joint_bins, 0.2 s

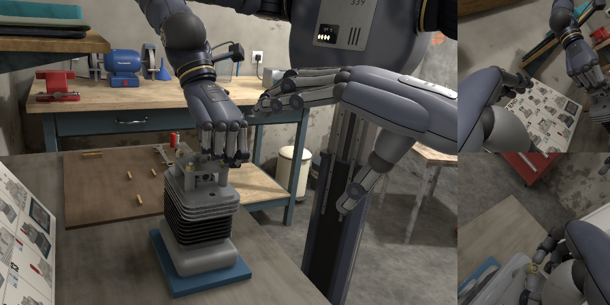R joints 97 29 -114 100 104 -33 -18, 494 -1 1057, 0 0 -100, 19 98 0, 5, tips 18 32 107, 18 61 108, 7 43 74, -10 40 66, -21 39 60. L joints 51 36 -27 64 120 -87 -74, 594 195 1166, 3 -64 -76, -4 76 -65, 96, tips 15 12 123, 21 -106 124, 4 -107 125, -13 -107 121, -28 -103 103. Torso joints 838. Base. Camera 895 335 1286, -72 -58 -36, -65 76 7

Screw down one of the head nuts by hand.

125 129 131 126 134 124 117 4 128 126 128 128 128 128 128 128 128 128 128 128 128 128 128 128 128 128 128 128 128 128 255 128 128 128 128 128 128 128 128 128 128 128 128 128 128 128 128 128 128 128
